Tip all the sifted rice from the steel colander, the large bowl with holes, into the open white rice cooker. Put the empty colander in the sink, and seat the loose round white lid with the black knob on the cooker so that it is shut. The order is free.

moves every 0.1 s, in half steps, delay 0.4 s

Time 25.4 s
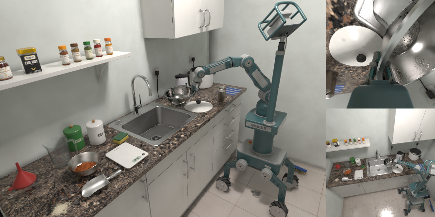C525 R542659649469595511405469500004

R420556497
R435568501
R454580502
R476590502
R492598501
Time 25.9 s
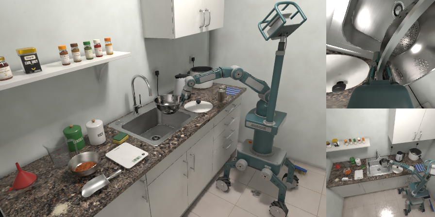C525 R520671643463593504407463502004

R500602500
R502600502
R504588501
R504576501
R504556499
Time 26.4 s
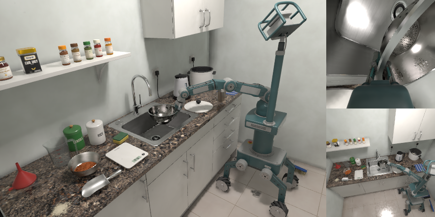C525 R509695643462593504407462502004

R502536500
R502518500
R502510502500500502536
R504502499
R504500499
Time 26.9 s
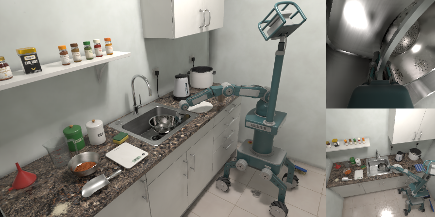C525 R509719643463593504407463501004

hold
hold
hold
hold
hold
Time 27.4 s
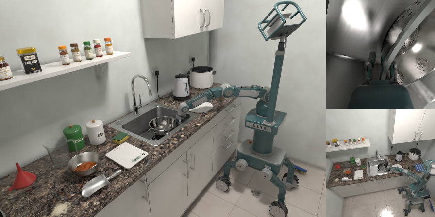C525 R509723643462592505408462501040

R506486501
R512476500
R518458499
R524444498
R526424498
R524412498502498500500
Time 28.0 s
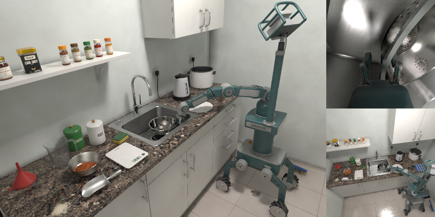C525 R510721643462592505408462501042

R516402499502496500500
R510398498504494499500
R506396501506494499500
R504396501506494499522
R511406504508490501500
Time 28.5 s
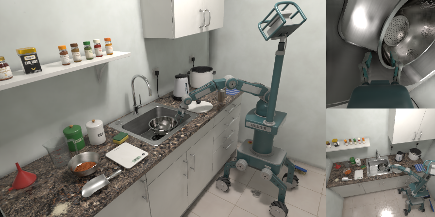C525 R515703642461592505408461500042

R520420509510486500500
R532442519514484500500
R545462527518480501500
R556478529520476501500
R560488533522474500500
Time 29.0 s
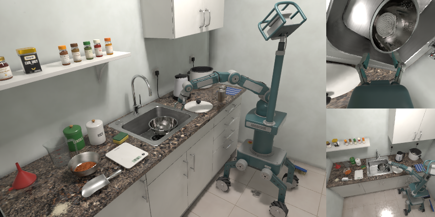C525 R517677643461592507408462490058

R560492535522472500500
R563490536522472500500
R563490536522472500500
R562492534522472500500
R562492534524474500500
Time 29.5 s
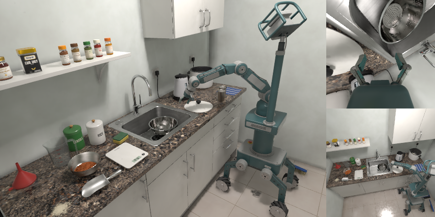C525 R530670651458589516413466464064

R560490535524474500500
R560490535522474500500
R560492535522474500500
R562492534522472500500
R560492535522472500500
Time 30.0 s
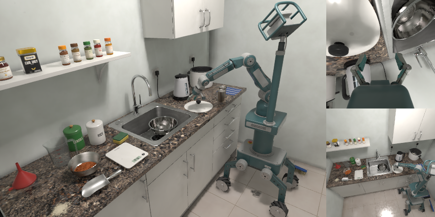C525 R548668661452584524429478433064

R554492530520476499500
R547492525518480499500
R534494519512486500500
R522494512508492501500
hold
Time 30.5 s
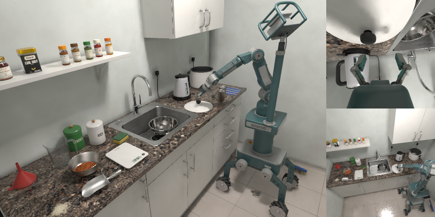C525 R562667670445579527447492416064

hold
R502498500
hold
hold
R500504502500504500500
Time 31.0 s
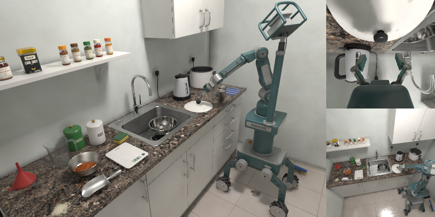C525 R568666673442576529455500411064

R494512503500512500500
R488524504500520500500
R487534506500526500500
R485540509500526500500
R484540511500522500500
R484534513500512500500
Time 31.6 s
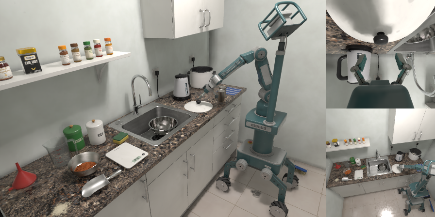C525 R567668674445577532449500414064

R486528512500504502460
R491518510500502502460
R497510507500500500460
R501502504500500500460
R502500502500500500490
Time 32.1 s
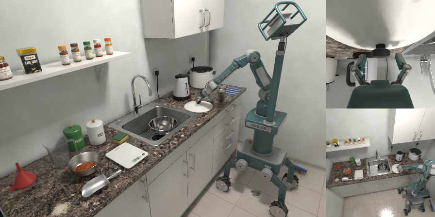C525 R562680677451577542435500424063

R502500502500500500490
R502500502500500500490
hold
hold
hold
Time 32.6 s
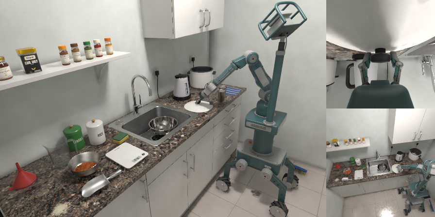C525 R561682677451577542434500425043

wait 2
R502490502
R503478504
R508456513
R514440526500498500500
R524430545500496500500
R530428560
R536432571500496502500
R539436579500496502500
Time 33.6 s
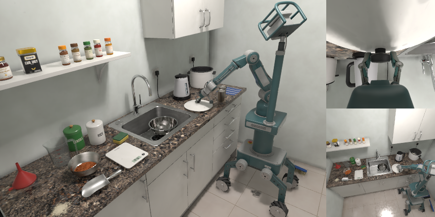C525 R561678679452577542434500425043

R540436583500496500500
R540436583500496500500
R540436581500496500500
R540436581502496500500
R540436583502496502500
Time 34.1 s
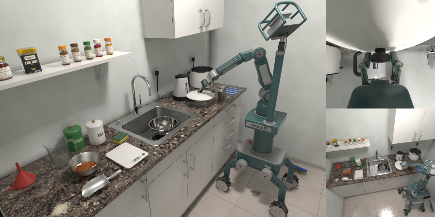C525 R570659698450577540438500422043

R540438583500496502500
R540438583500494500500
R540438583
R538438583502496500500
R536442585502496500500
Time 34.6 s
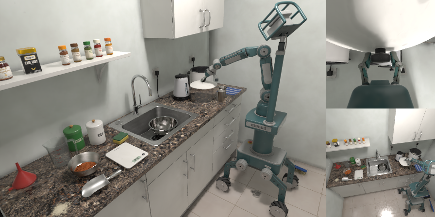C525 R581643721448577538441499419043

R529454588502496502500
R522466594502496502500
R512482599502496502500
R505492605501498504500
R501500605501498504500
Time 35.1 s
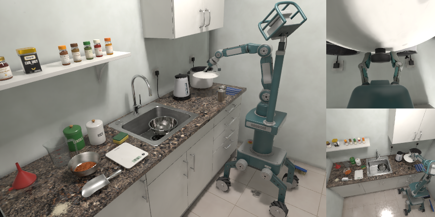C525 R591628744447577535445500417043

R501500605503498504500
R499500606503498504500
R499500606503496504500
R499502606503496504500
R499500604503498504500
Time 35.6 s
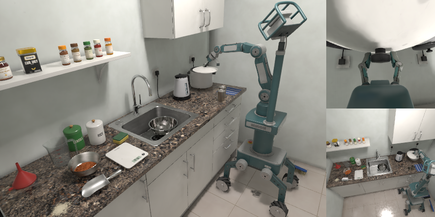C525 R592626769444575534448499415043

R499500593503498504500
R499498579
R499496557503500504500
R501494532
R502492514
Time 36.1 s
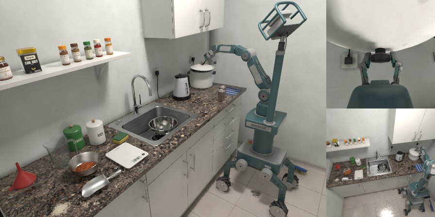C525 R591628799441573533451499413043

hold
hold
hold
hold
hold
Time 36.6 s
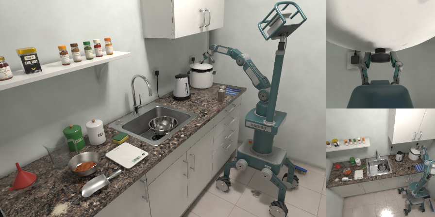C525 R591628813439572534451500413043

R499494496
R499494494
hold
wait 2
R502500500
R502506500502500502500
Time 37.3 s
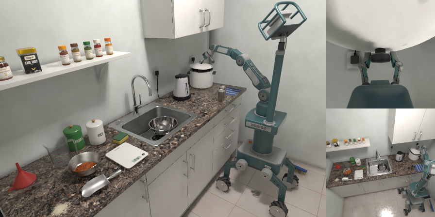C525 R590628813439572534451500413043

R502514500
R504516497501500504500
R507514495
R513506492
R513500492
R511500494500500498500
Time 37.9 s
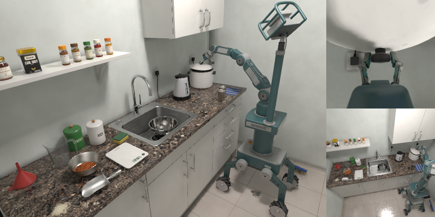C525 R590631813439571534451500413043

R505504495497498494500
R500506498496498490500
R498506500496500490500
R500504502497502494500
R500500500497500496500
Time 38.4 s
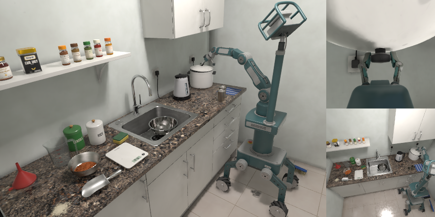C525 R592634812438571534451500413043

R498500500
R498500500498500498500
hold
hold
R500498498500500500519
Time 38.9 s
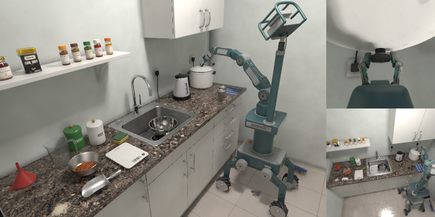C525 R592636812443576532451500413043

R502496498
R504492497
R508486497
R517476491
R530464483
